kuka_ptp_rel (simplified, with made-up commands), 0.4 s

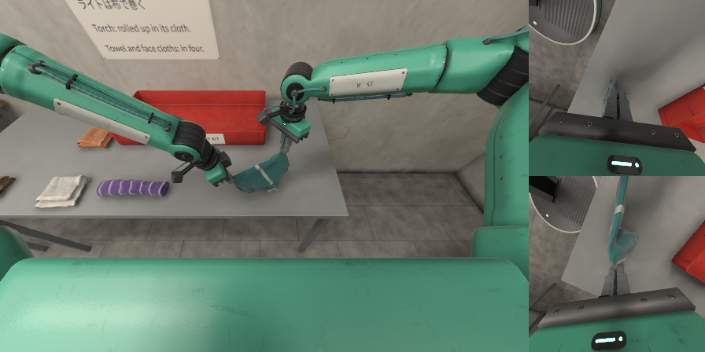R joints 106 28 -108 107 -77 74 -55, 530 -67 205, -3 5 -100, 77 64 1, 3. L joints 123 32 -141 130 82 -31 25, 452 113 142, 14 -30 -94, 93 37 2, 3. Torso joints 646. Base. Head 0 55. Camera 128 0 626, 57 0 -82, 0 -100 0

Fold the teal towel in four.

R: PTP_REL {A1 -0.66, A2 0.31, A3 -1.52, A4 3.83, A5 -2.50, A6 -2.96, A7 10.28}
R: GRIP(3.5)
L: PTP_REL {A1 -2.80, A2 3.17, A3 6.38, A4 -4.24, A5 12.68, A6 -12.71, A7 -22.06}
L: GRIP(3.2)
